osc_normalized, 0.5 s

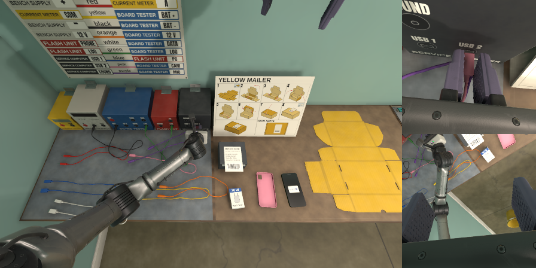R 611 24 641, 0 0 -100, 0 -100 0, 94. L 607 233 64, 75 32 -57, 40 -92 1, 15. Base. Camera 217 27 822, 43 21 -88, 43 -90 0

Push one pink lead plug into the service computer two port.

[0.000, 0.000, 0.000, 0.000, 0.000, 0.000, -1.00, -0.013, -0.009, -0.009, 0.000, 0.000, 0.000, 1.00, 0.000, 0.000, 0.000]
